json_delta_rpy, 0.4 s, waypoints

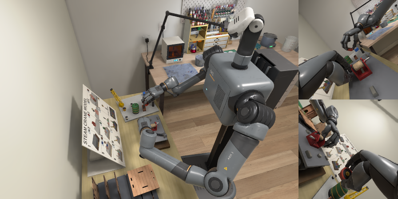R 437 -248 125, 68 7 -73, 60 52 61, 37, tips 16 18 123, 26 72 124, 6 72 124, -13 42 57. L 464 -67 93, 0 -42 -91, -10 90 -42, 4, tips 17 -36 124, 24 -57 125, 6 -56 125, -13 -57 121. Base. Camera 525 620 948, -9 -73 -68, -99 13 -1

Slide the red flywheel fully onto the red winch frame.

{"right": {"position": {"x": -44.4, "y": 65.0, "z": -3.9}, "rotation": {"roll": -20.3, "pitch": -15.1, "yaw": 19.2}, "grip": 0.24, "thumb": {"thumb_x": 3.2, "thumb_y": 28.4, "thumb_z": -7.2}, "index": {"index_x": -1.0, "index_y": -13.8, "index_z": -3.2}, "middle": {"middle_x": 0.0, "middle_y": -12.9, "middle_z": -4.0}, "ring": {"ring_x": 0.2, "ring_y": -0.4, "ring_z": 0.3}}, "left": {"position": {"x": -3.2, "y": 0.1, "z": -3.9}, "thumb": {"thumb_x": -0.1, "thumb_y": 0.3, "thumb_z": -0.6}, "index": {"index_x": -0.1, "index_y": -0.3, "index_z": 0.1}, "middle": {"middle_x": 0.0, "middle_y": -0.6, "middle_z": -0.2}, "ring": {"ring_x": -0.5, "ring_y": -0.7, "ring_z": 0.0}}}
